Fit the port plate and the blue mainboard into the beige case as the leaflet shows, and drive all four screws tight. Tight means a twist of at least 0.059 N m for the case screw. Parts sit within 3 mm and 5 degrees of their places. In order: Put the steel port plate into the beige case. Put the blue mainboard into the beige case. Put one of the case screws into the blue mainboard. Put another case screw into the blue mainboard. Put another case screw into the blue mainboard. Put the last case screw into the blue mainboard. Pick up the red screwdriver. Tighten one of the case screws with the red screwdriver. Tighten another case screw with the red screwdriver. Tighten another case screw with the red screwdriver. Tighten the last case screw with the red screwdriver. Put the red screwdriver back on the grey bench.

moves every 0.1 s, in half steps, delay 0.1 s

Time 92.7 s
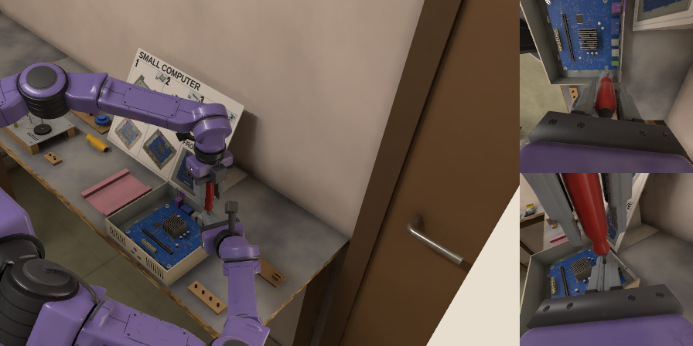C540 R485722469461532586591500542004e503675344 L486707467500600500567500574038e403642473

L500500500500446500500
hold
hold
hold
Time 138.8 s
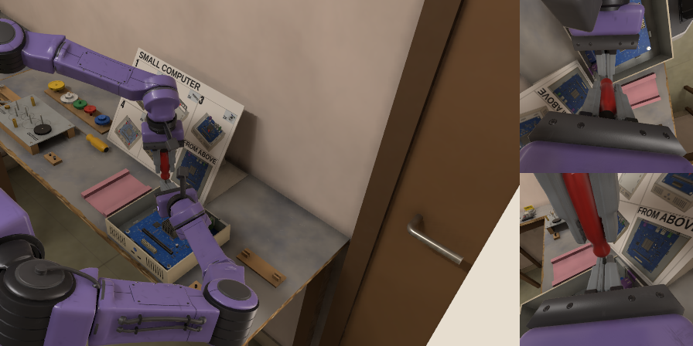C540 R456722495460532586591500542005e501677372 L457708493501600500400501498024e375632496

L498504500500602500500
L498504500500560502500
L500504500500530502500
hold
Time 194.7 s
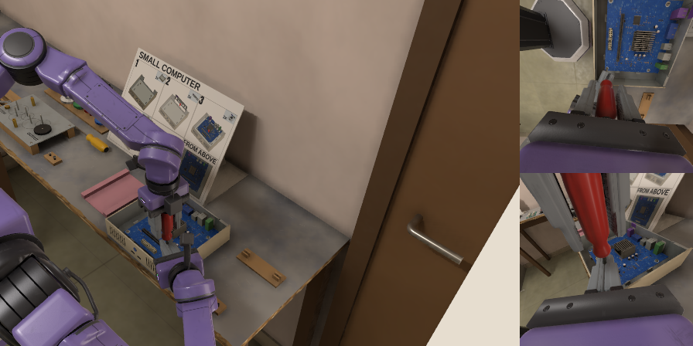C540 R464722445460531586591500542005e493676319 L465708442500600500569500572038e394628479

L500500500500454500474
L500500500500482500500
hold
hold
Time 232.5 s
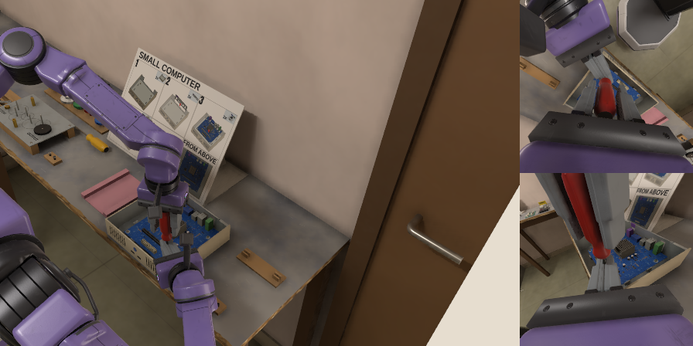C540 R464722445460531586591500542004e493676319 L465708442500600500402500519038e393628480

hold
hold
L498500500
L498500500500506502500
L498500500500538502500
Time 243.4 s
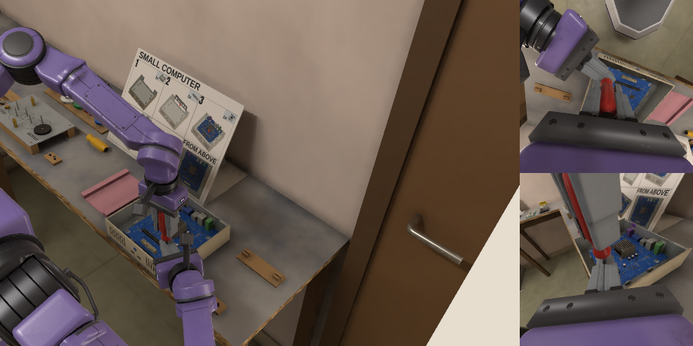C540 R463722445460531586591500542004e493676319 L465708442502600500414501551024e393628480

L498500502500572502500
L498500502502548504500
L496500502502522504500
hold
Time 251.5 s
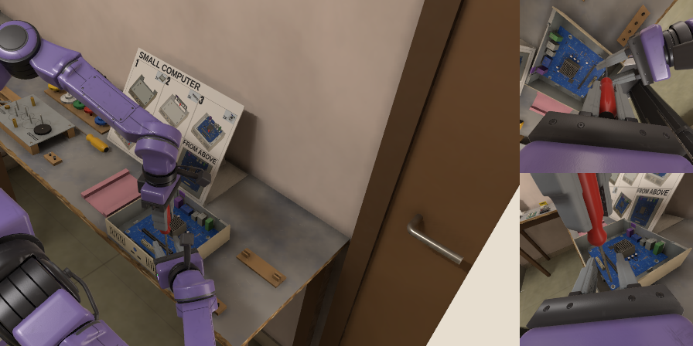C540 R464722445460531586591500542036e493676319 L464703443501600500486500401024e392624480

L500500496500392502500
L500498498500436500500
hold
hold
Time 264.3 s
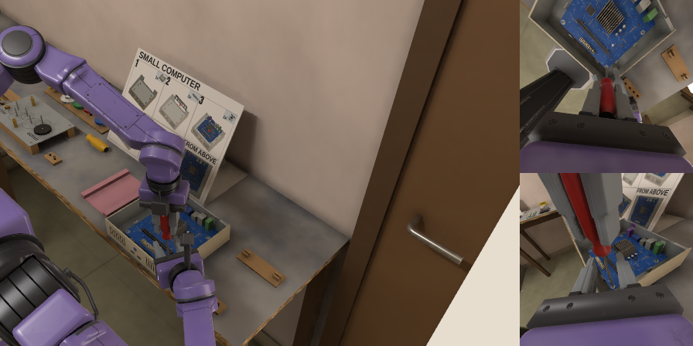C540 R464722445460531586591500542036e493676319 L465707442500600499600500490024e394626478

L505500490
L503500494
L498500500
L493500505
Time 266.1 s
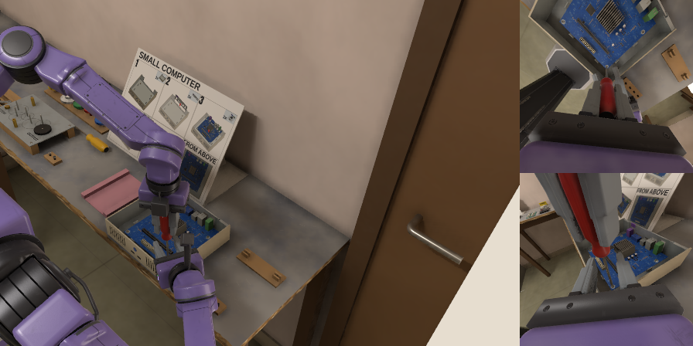C540 R464722445460531586591500542036e493676319 L465707442500600500600500490024e394626478

L504500500
L508500505
L510500505
L506500503
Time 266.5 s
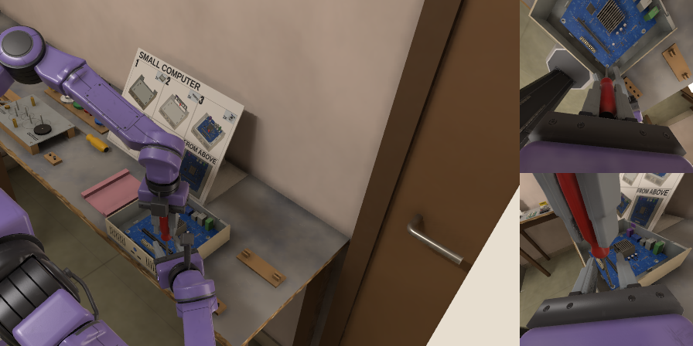C540 R464722445460531586591500542036e493676319 L465707441499600500600501490024e394626478

L498500498
L492500495
L491500493
L496500498
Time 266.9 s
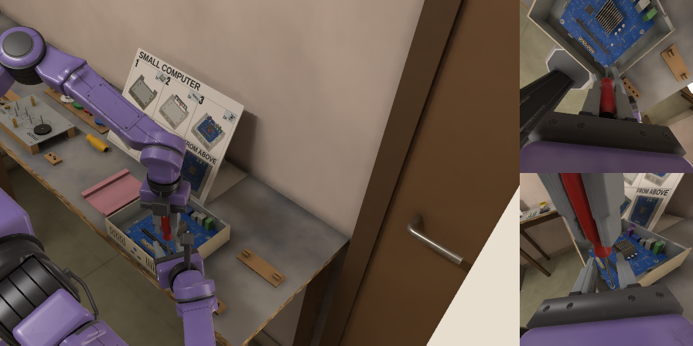C540 R464722445460531586591500542036e493676319 L465707442500600500600500490024e394626478

L502500500
L508500503
L510500505
L504504504
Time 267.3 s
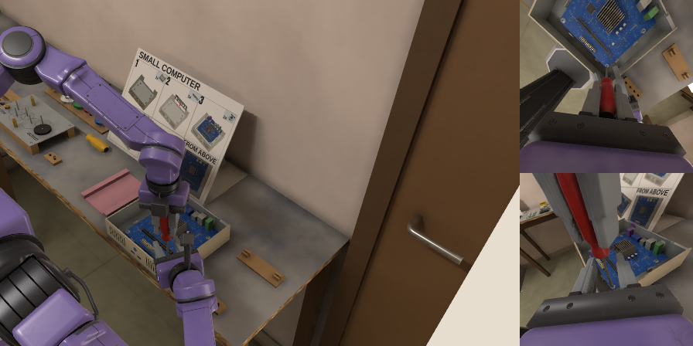C540 R464722445460531586591500542036e493676319 L465707441499600500600501490024e394626478

L496506502
L494506499
hold
hold
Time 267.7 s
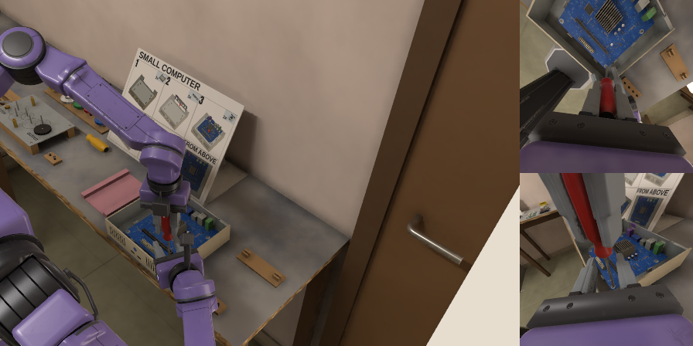C540 R464722445460531586591500542036e493676319 L466707442501600500600499490024e394626478

hold
R500500500500500500532 L496502500
L496498502500506502500
L494496501500538502500
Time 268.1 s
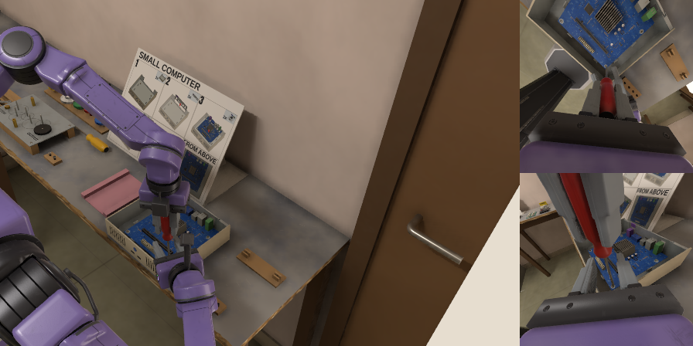C540 R464722445460531586591500542051e493676319 L466707442501600500600499490024e394626478

L496496502500576502500
L496496502500608500500
L496498502500622500500
L496500504500628498500
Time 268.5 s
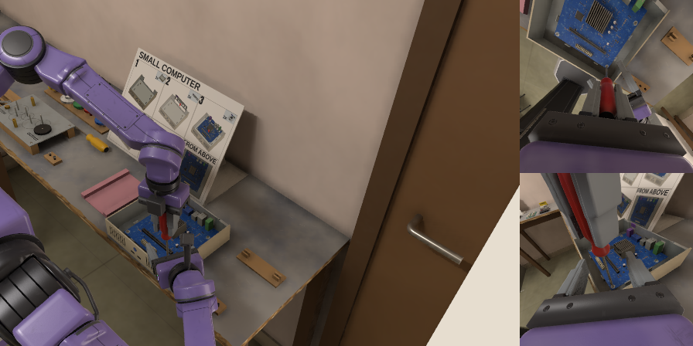C540 R464722445460531586591500542068e493676319 L465707442499600500589501454024e394626478

L496500504500622498500
L498500504500592498500
hold
L500500500500522500500
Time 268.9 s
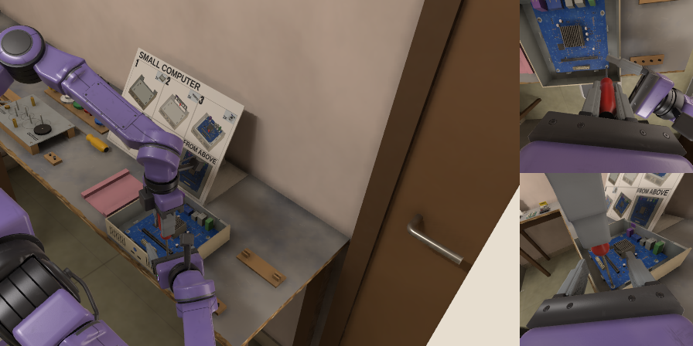C540 R464722445460531586591500542068e493676319 L464707442500600500550500414024e393626479

hold
hold
hold
hold
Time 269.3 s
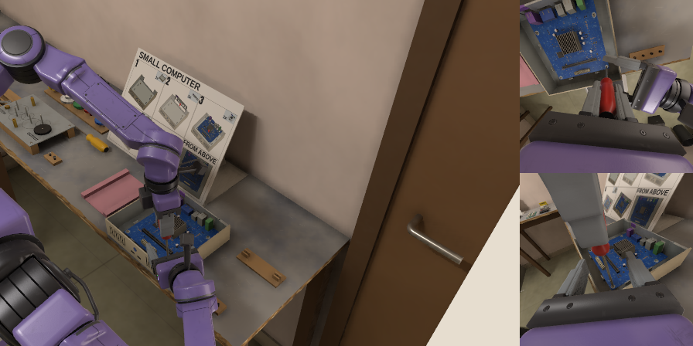C540 R464722445460531586591500542068e493676319 L464707442500600500542500409024e393627479

hold
L500498498
L500500498
hold
L498502500
L498502500
L500502500
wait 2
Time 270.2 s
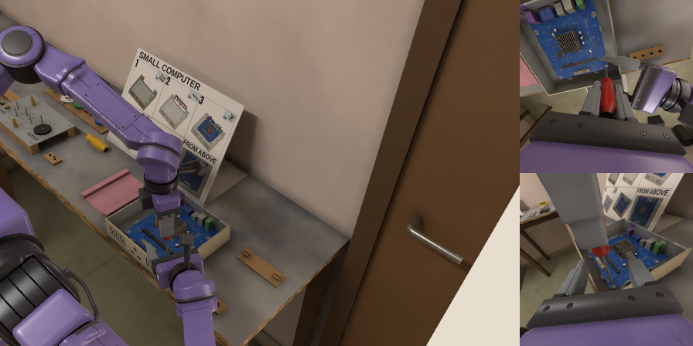C540 R464722445460531586591500542068e493676319 L464707442500600500542500409024e393627479

L500500502
L498500504
L495500506
L498500502
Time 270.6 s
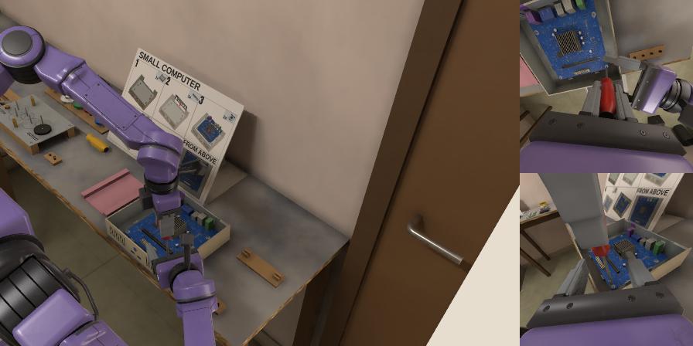C540 R464722445460531586591500542068e493676319 L464707442500600500542500409024e393627479

L500500498
L503500494
L505500492
L502500496
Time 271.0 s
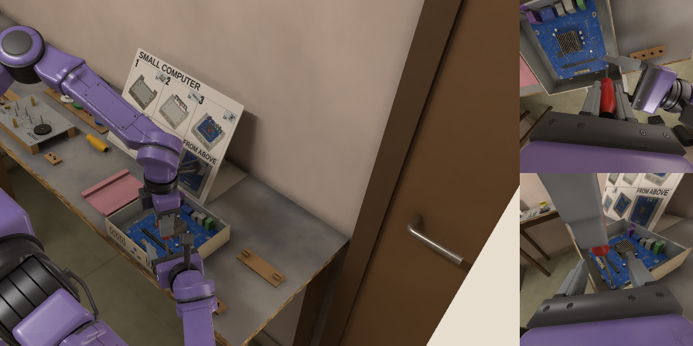C540 R464722445460531586591500542068e493676319 L464707442500600501542501409024e393627479

L498500500
L495500506
L493500507
L496500504
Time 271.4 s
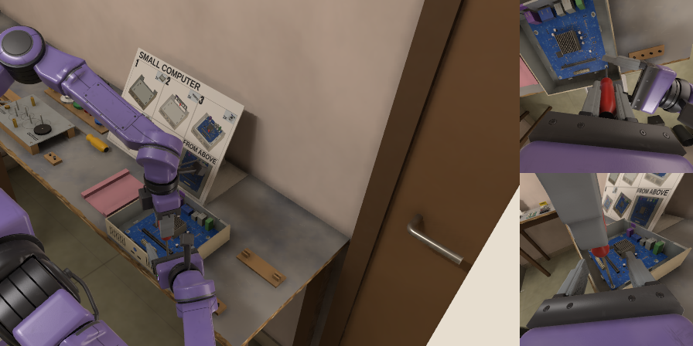C540 R464722445460531586591500542068e493676319 L464707442501600500542500409024e393627479

L500500498
L503500494
L503500492
L500504496
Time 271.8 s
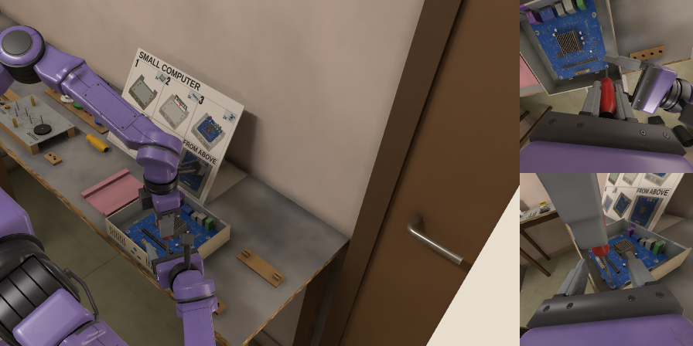C540 R464722445460531586591500542068e493676319 L464707442500600501542501409024e393627479

L500506500498502500500
hold
hold
hold
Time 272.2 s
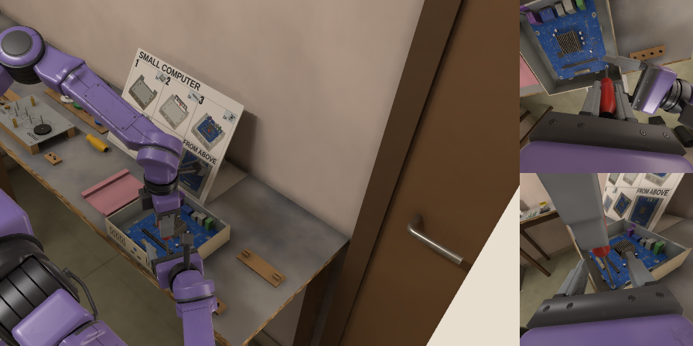C540 R463722445460531586591500542068e493676319 L464707442500600501541501409024e394627479

hold
L500504500498510500500
L500504502498520500500
L500502502498528500500
L500502502498528500500
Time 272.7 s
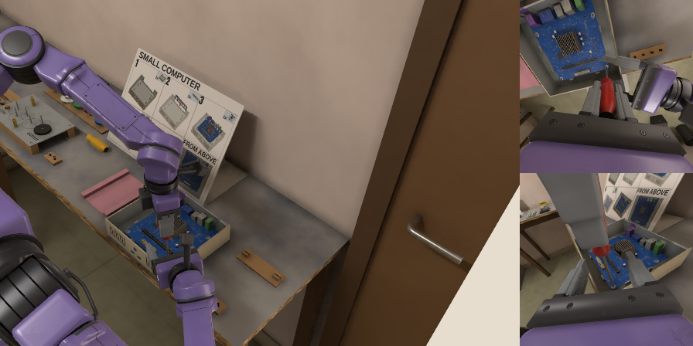C540 R464722445460531586591500542068e493676319 L464707442500600501536501407024e393627479

L500502500500512500500
L500502500500490500500
L500502498500472500500
L500502498500460500500e500496496
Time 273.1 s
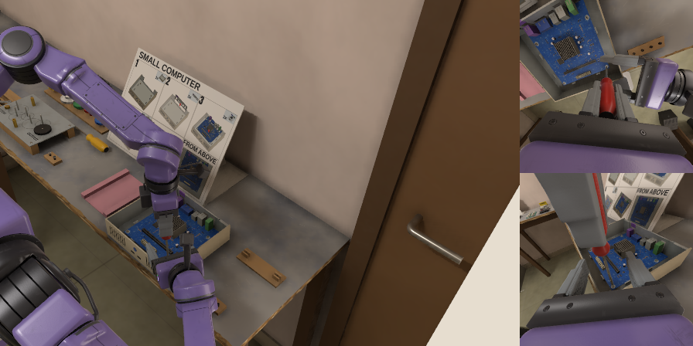C540 R464722445460531586591500542068e493676319 L464707442500600501532501405024e393627479

L500502498500456500500
L500502498500458500500
L500502500500468500500
hold
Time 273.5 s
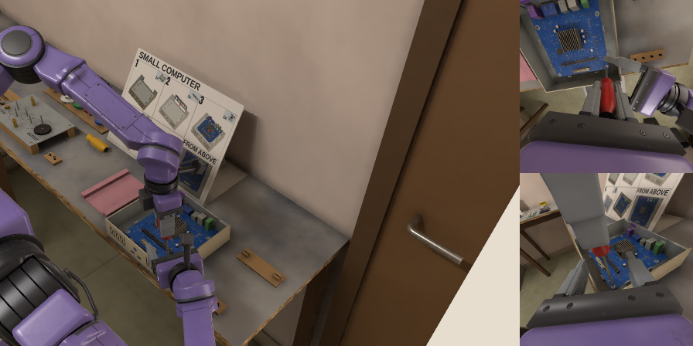C540 R464722445460531586591500542068e493676319 L464707442500600501552501415024e394626478

hold
hold
hold
hold
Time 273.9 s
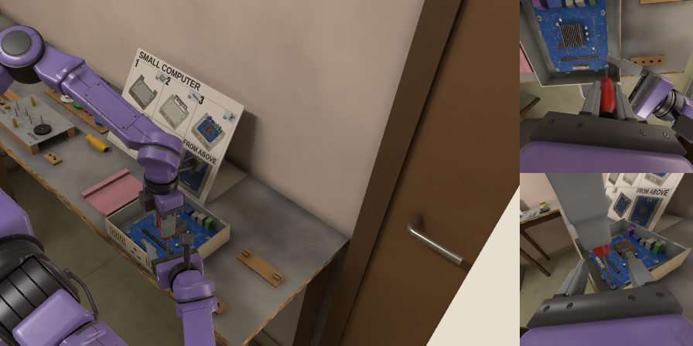C540 R464722445460531586591500542068e493676319 L464707442500600501557500418024e394626479

L500502500500484500500
L500502500500466500500
L500504498500452500500
L500504498500448500500
L502504498500450500500
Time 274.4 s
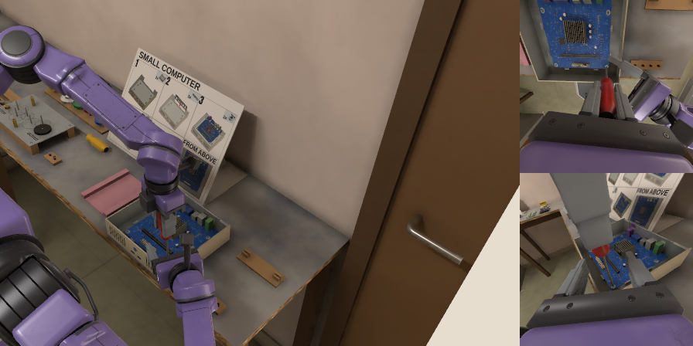C540 R464722445460531586591500542068e493676319 L464707442500600501567500426024e394626479

L502504500500452500500
L502502500500456502500
L502502500498460500500
L500504500500472500500
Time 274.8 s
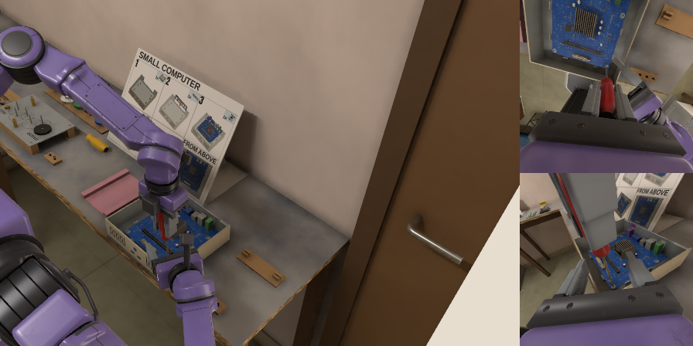C540 R464722445460531586591500542068e493676319 L465707442500600501585501448024e394627478

hold
L500504500500492500500
hold
hold
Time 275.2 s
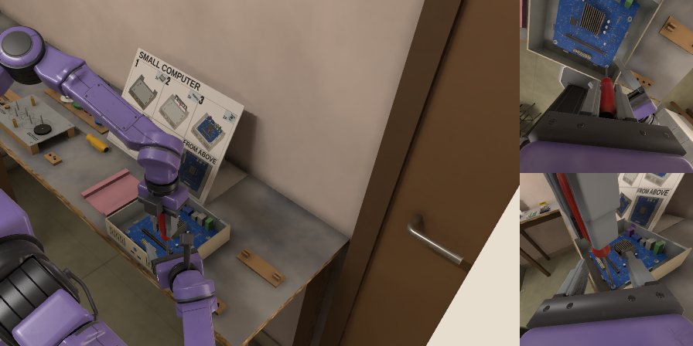C540 R464722445460531586591500542068e493676319 L465707442500600501590500457024e394627478

hold
L500502500498484500500
L500502500500466500500
L502502500500454500500
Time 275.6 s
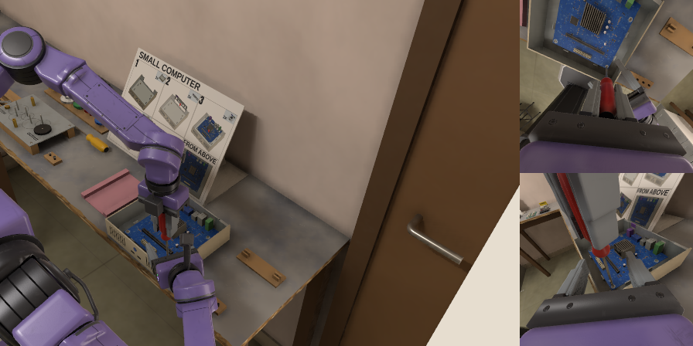C540 R464722445460531586591500542068e493676319 L465707442500600500592500460024e394627478

L502504500500450500500
L502504500500450500500
L502504500500452500500
L502504502500452500500
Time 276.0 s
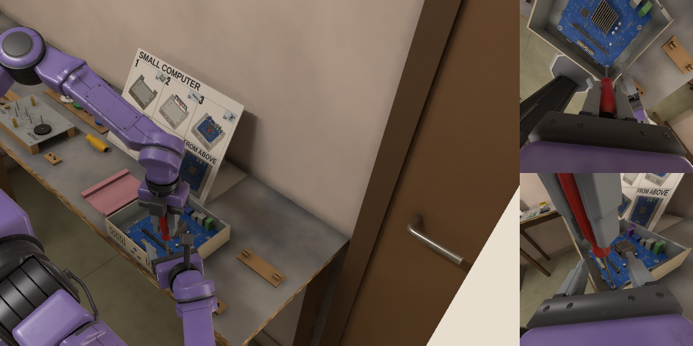C540 R464722445460531586591500542068e493676319 L465707442500600501598500483024e394627478

L502502502500454500500e500496498
L502502502500454500500
L502502502500458500500
L502502500500468500500
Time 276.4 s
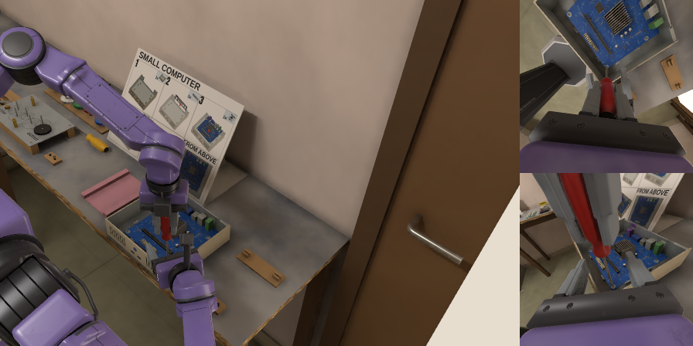C540 R464722445460531586591500542068e493676319 L465707442500600500600500508024e394627478

hold
hold
hold
hold
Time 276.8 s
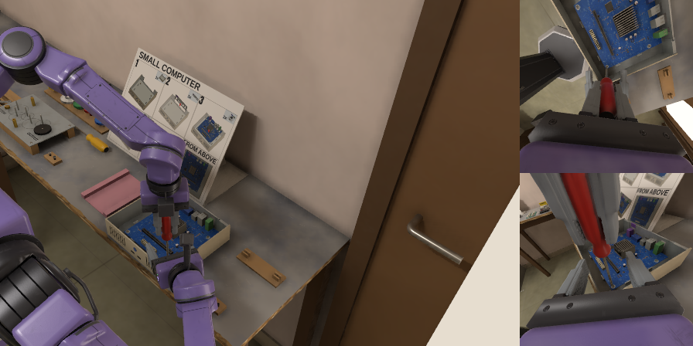C540 R464722445460531586591500542068e493676319 L465707442499600500598501522024e394626478

hold
L500500502
L500498502500498500500
L500496502498480500500
L500496504498460500500
L500496504496444498500
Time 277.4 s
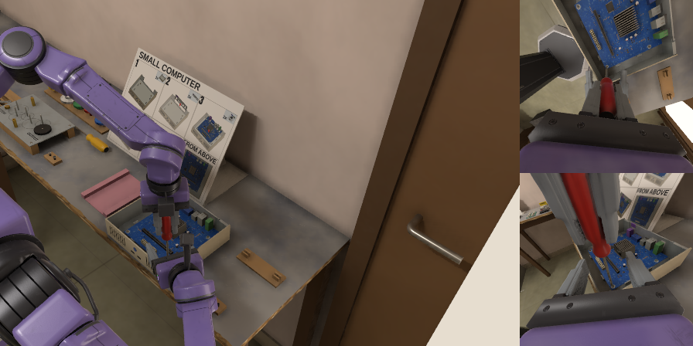C540 R464722445460531586591500542068e493676319 L465707442499600500597501524024e394626478

L499498506496440498500
L500498504496454498500
L500500502498472500500
hold
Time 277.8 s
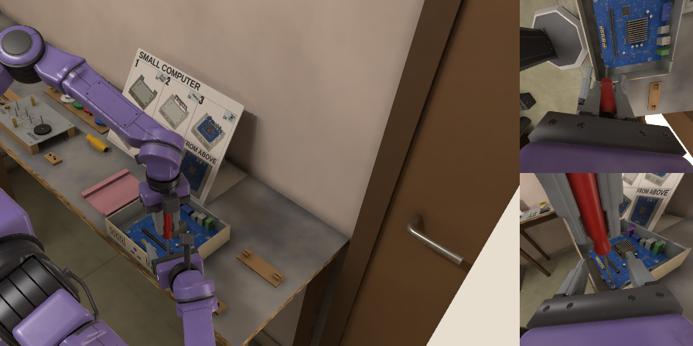C540 R464722445460531586591500542068e493676319 L465707442501600498586500551024e393627479

hold
hold
hold
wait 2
L500502500
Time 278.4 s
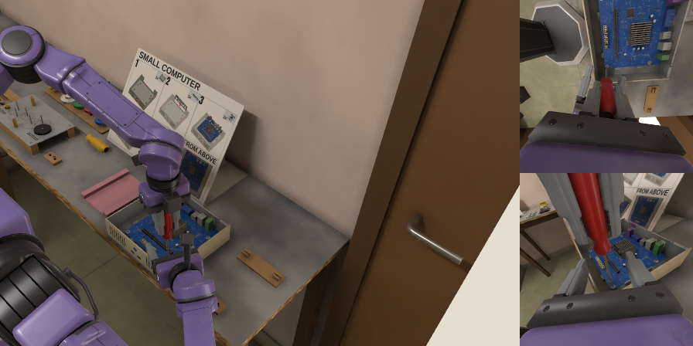C540 R464722445460531586591500542068e493676319 L465707442501600498583501555024e393627479

hold
hold
L500502502
L498500504
L497500506
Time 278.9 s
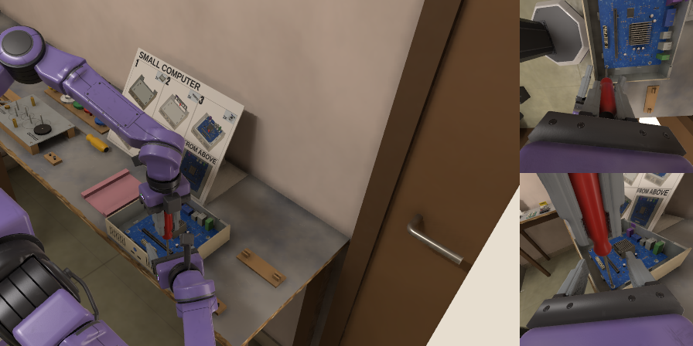C540 R464722445460531586591500542068e493676319 L465707443501600498583501555024e393627479

L495500506
L498500502
L500500498
L503500494
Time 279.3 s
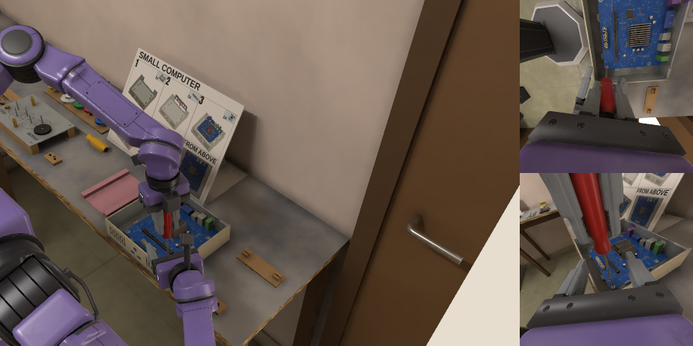C540 R464722445460531586591500542068e493676319 L465707443501600498583500555024e393627480

L505500492
L503500494
L498500500
L495500506
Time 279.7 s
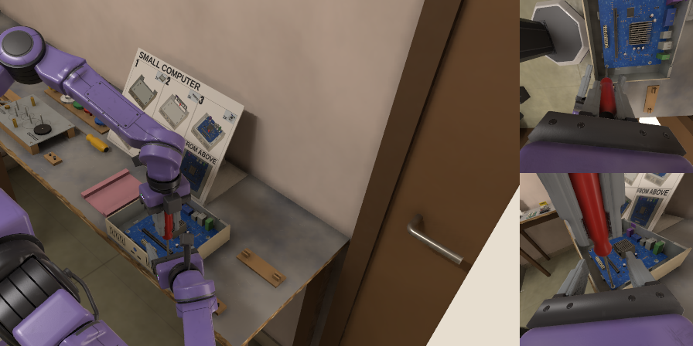C540 R464722445460531586591500542068e493676319 L466707442501600498583501555024e393627479

L493500507
L496500504
L500500498
L503500494
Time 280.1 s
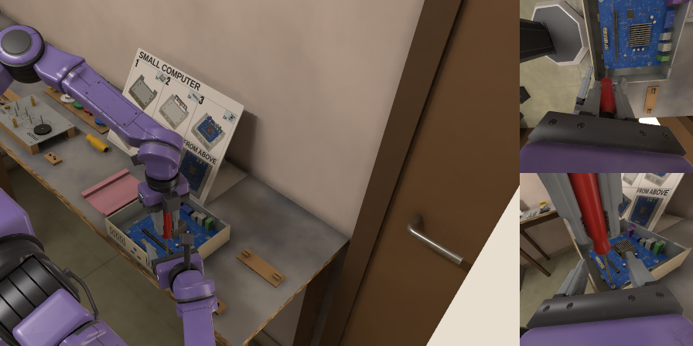C540 R464722445460531586591500542068e493676319 L465707443501600498583500555024e393627480

L505500492
L502502496
L500506502
hold
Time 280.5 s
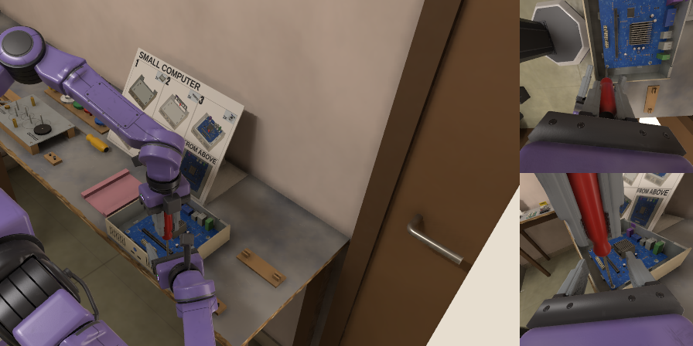C540 R464722445460531586591500542068e493676319 L465707442501600498583501555024e393627479

hold
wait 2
L500502502
L500498502502504500500
L500496502502528500500
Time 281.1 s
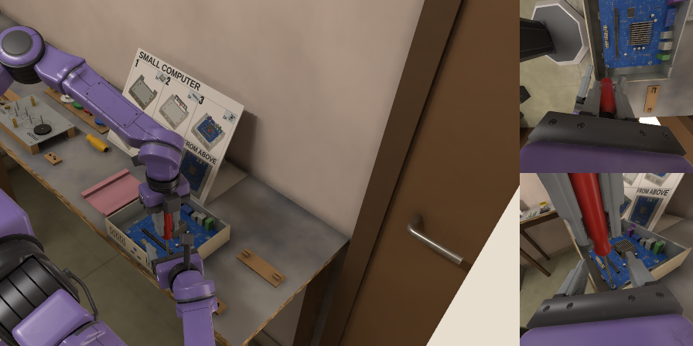C540 R464722445460531586591500542068e493676319 L465707442501600497583501555024e393627480

L500496502500558500500
L500496500500582500500
L498498500500588500500
L500500500500566498500
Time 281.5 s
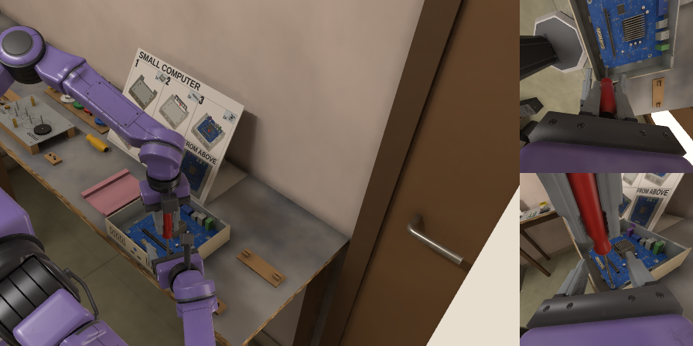C540 R464722445460531586591500542068e493676319 L465707443500600498594501535024e393627479

hold
L502502498
L500502500
L498502502500502500500
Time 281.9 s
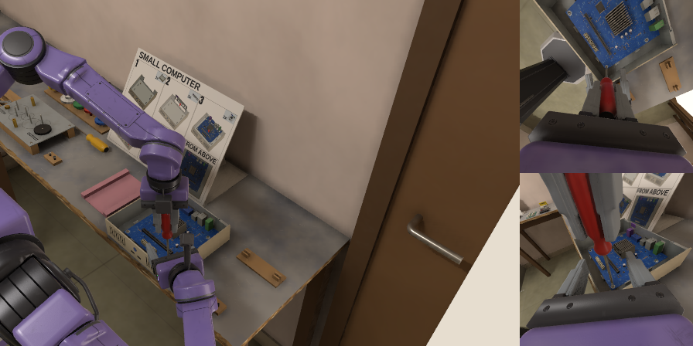C540 R464722445460531586591500542068e493676319 L465707443500600498600500507024e393627480

hold
L495500506
hold
L498500502
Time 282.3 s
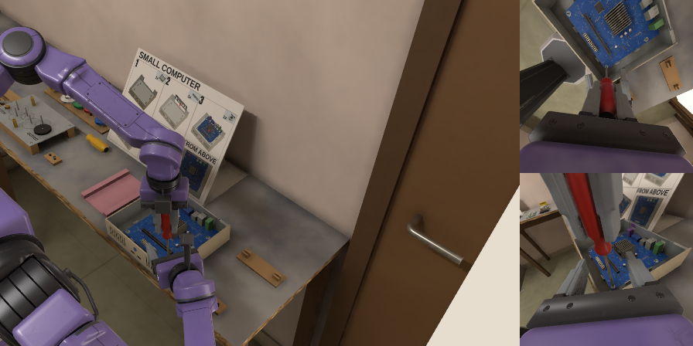C540 R464722445460531586591500542068e493676319 L465707443500600498600500506024e393628480

L500500498
L503500492
L505500492
L503500494
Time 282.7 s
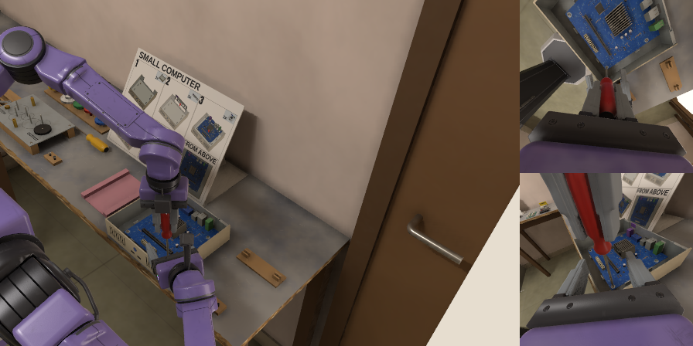C540 R464722445460531586591500542068e493676319 L465707443500600498600500506024e393627480

L500500502
L495500506
L495500508
L496500504
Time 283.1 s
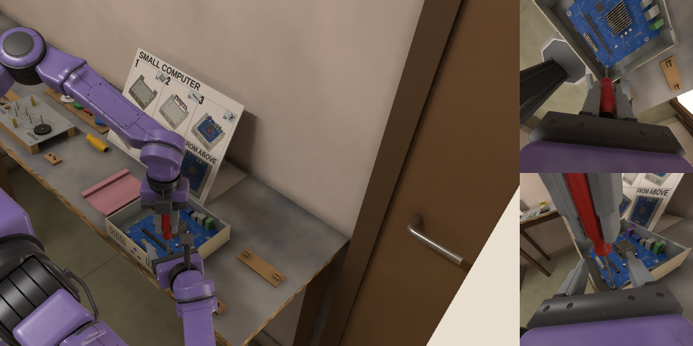C540 R464722445460531586591500542068e493676319 L465707443500600498600500506024e393628480

L500500500
L503500494
L505500492
L502502496
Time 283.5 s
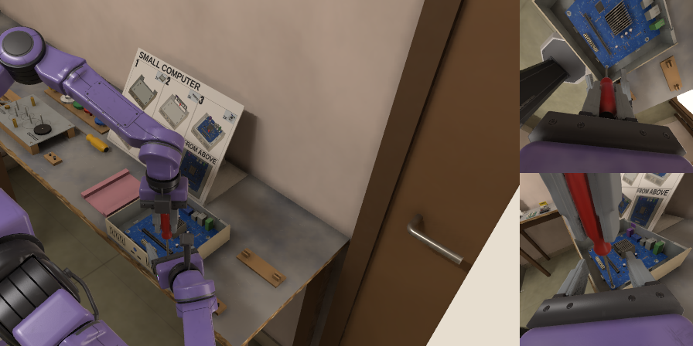C540 R464722445460531586591500542068e493676319 L465707443500600498600500506024e393628480

L500504502
hold
hold
hold
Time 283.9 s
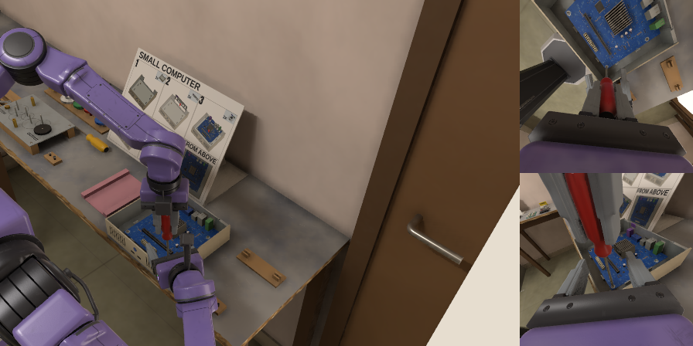C540 R464722445460531586591500542068e493676319 L465708443500600498600500506024e393628480

hold
L500502500500524500500
L500502500500546500500e503496494
L500502500500566500500
